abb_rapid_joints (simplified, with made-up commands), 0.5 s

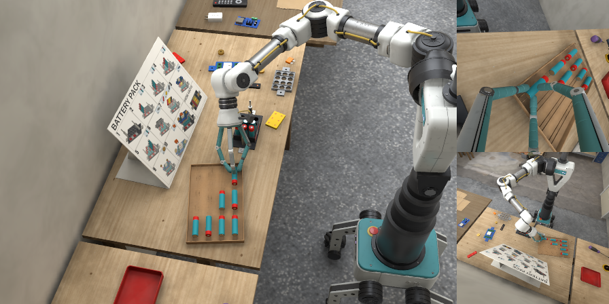R joints 87 36 -90 91 116 -60 7, 603 19 821, -16 63 -76, 81 52 27, 18, tips 0 -15 199, 15 8 199, -12 9 199. Torso joints 279. Base. Camera 380 973 2176, 15 -60 -79, -98 -17 -6
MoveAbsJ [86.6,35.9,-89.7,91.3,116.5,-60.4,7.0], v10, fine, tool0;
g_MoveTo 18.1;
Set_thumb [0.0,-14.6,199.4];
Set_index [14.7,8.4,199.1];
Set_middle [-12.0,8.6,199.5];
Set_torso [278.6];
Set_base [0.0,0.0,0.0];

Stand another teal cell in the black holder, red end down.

MoveAbsJ [95.6,37.6,-89.2,92.5,121.8,-67.6,25.7], v150, fine, tool0;
g_MoveTo 0.0;
Set_thumb [0.0,-5.8,197.3];
Set_index [8.4,5.0,198.0];
Set_middle [-3.1,0.3,195.7];
Set_base [0.2,0.0,0.0];
